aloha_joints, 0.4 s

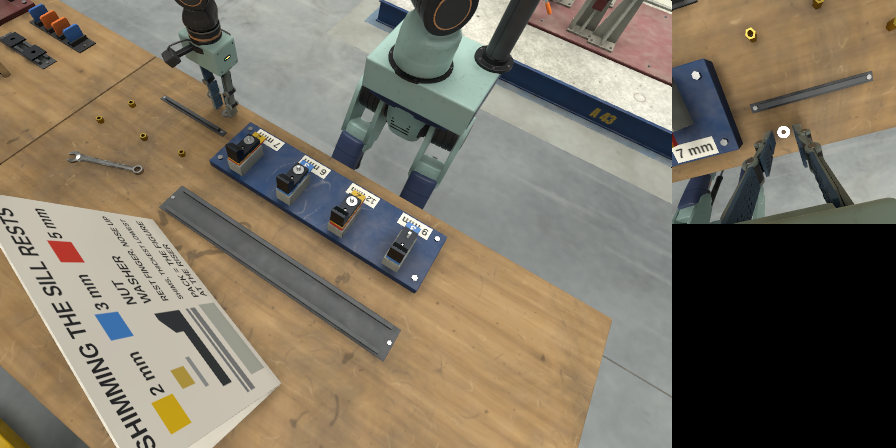R joints 44 34 -8 111 7 36 -56, 321 -353 33, -1 0 -100, 0 -100 0, 33. Torso joints 381. Base. Camera 752 194 689, -43 -20 -88, -55 83 8
[0.764, 0.585, -0.139, 1.940, 0.116, 0.625, -0.972, 0.24, 0.381, 0.000, 0.000, 0.000]

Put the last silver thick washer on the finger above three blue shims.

[0.768, 0.604, -0.134, 1.945, 0.119, 0.602, -0.976, 0.24, 0.381, 0.000, 0.000, 0.000]
